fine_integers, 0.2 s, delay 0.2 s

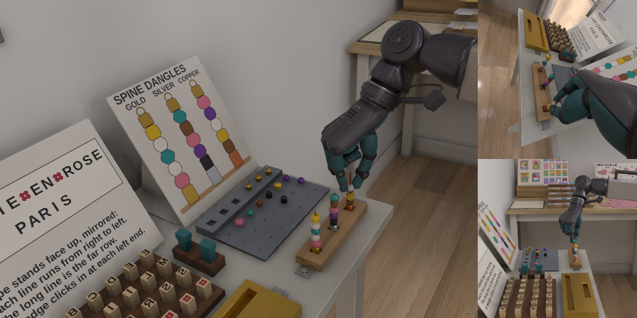R 637 197 868, -5 -2 -100, 27 96 -4, 0, tips 15 39 122, 16 62 122, 7 33 71, -8 29 65, -17 31 57. Base. Camera 186 635 1300, 76 -39 -51, -51 -85 -11
63739,19732,86826,-4210,-30628,484,0,1521,3939,12187,1586,6199,12203,687,3262,7140,-760,2930,6459,-1720,3110,5717,0,0,0

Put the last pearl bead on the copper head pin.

63698,19691,86448,-4212,-30644,491,0,1621,4339,12088,1686,5799,12103,679,3252,7111,-778,2954,6355,-1672,3118,5782,3,-6,-2
